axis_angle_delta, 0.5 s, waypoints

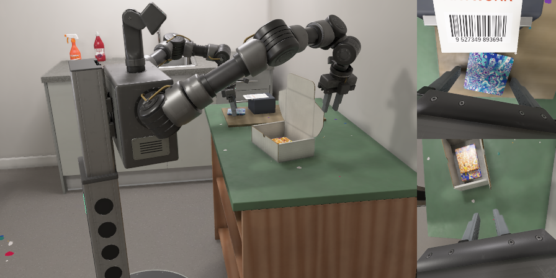R 646 -243 227, -1 31 -95, 100 1 0, 30. L 593 478 28, 16 -7 -99, -39 -92 0, 110. Base. Camera -176 -1429 652, 29 89 -35, 94 -33 -4

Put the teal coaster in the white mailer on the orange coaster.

right position: 0.0 0.0 0.0
left position: 0.0 0.0 0.0; gripper: 7.7
base: 0.0 0.0 0.0
